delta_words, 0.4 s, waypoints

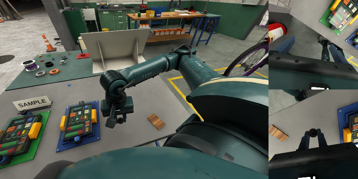R -61 395 221, 0 100 0, -99 0 -17, 25. L -568 242 -16, 0 100 0, 80 0 60, 110. Base. Head -37 44. Camera 480, 0 69 72, 100 0 0

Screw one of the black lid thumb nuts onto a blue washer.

R left 86 up 13 near 30 ccw 48 close 24 L right 0 B500500500
